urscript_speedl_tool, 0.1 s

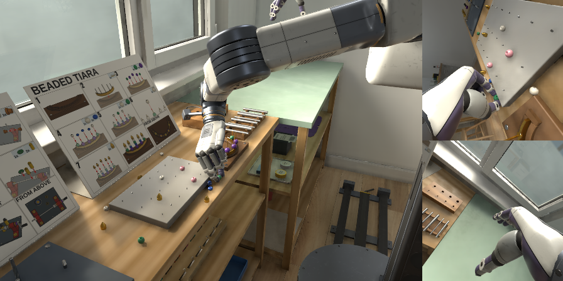R 280 119 1259, 0 100 0, -89 0 45, 96, tips 15 -12 123, 21 106 124, 4 106 125, -13 107 122, -28 104 102. L 17 460 735, 39 90 -21, 48 0 88, 2, tips 15 -35 124, 16 -60 125, 6 -44 70, -10 -41 62, -22 -40 56. Base. Camera 475, 0 44 90, 100 1 0

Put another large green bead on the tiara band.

speedl(in_tool([0.000, 0.000, 0.000, 0.00, 0.00, 0.00]), a=5) # right
rq_move(0) # right
set_thumb([0.000, 0.000, 0.000]) # right
set_index([0.000, 0.000, 0.000]) # right
set_middle([0.000, 0.000, 0.000]) # right
set_ring([0.000, 0.000, 0.000]) # right
set_little([0.000, 0.000, 0.000]) # right
speedl(in_tool([-0.008, -0.001, -0.006, 0.00, 0.00, 0.00]), a=5) # left
rq_move(255) # left
set_thumb([0.000, 0.000, 0.000]) # left
set_index([0.000, 0.000, 0.000]) # left
set_middle([0.000, 0.000, 0.000]) # left
set_ring([0.000, 0.000, 0.000]) # left
set_little([0.000, 0.000, 0.000]) # left
set_base([0.000, 0.000, 0.00])
